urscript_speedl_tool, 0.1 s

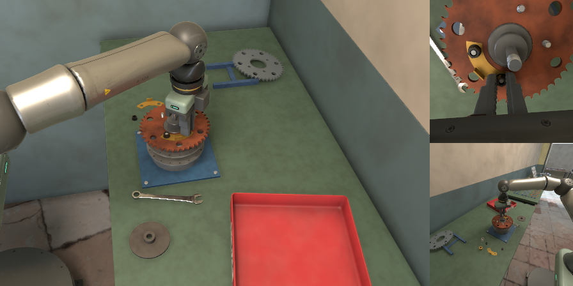R -33 653 664, 0 100 0, 39 0 92, 11. Camera 777, 3 73 69, 100 -4 0

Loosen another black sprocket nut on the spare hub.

speedl(in_tool([0.000, 0.001, 0.000, 0.04, -0.02, 0.00]), a=5)
rq_move(195)
